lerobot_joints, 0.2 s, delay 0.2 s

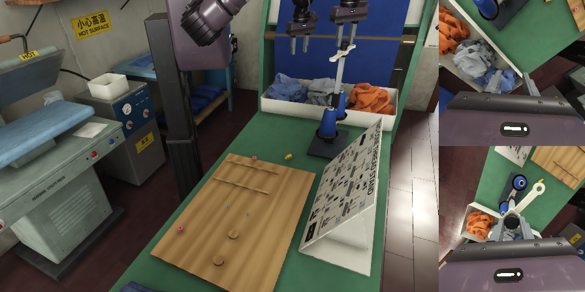R joints 126 0 -122 70 -72 44 59, 550 -3 447, 1 0 -100, -99 -15 -1, 32. L joints 130 43 -127 119 -70 21 -91, 427 197 367, 0 0 -100, -94 -34 0, 46. Torso joints 911. Base. Camera 199 -1074 756, -11 82 -57, 99 7 -9
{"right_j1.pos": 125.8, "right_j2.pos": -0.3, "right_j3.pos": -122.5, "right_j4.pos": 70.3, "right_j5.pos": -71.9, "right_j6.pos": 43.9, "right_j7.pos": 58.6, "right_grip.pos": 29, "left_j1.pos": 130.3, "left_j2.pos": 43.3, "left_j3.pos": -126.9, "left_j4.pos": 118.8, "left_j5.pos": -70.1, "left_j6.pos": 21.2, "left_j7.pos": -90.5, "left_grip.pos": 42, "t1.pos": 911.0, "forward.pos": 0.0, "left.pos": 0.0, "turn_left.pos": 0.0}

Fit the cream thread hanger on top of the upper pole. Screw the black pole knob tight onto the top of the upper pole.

{"right_j1.pos": 125.2, "right_j2.pos": -0.6, "right_j3.pos": -122.2, "right_j4.pos": 69.4, "right_j5.pos": -72.9, "right_j6.pos": 43.5, "right_j7.pos": 109.9, "right_grip.pos": 0, "left_j1.pos": 130.3, "left_j2.pos": 43.2, "left_j3.pos": -126.9, "left_j4.pos": 118.7, "left_j5.pos": -70.1, "left_j6.pos": 21.2, "left_j7.pos": -90.5, "left_grip.pos": 42, "t1.pos": 910.6, "forward.pos": 0.0, "left.pos": -0.1, "turn_left.pos": 0.0}
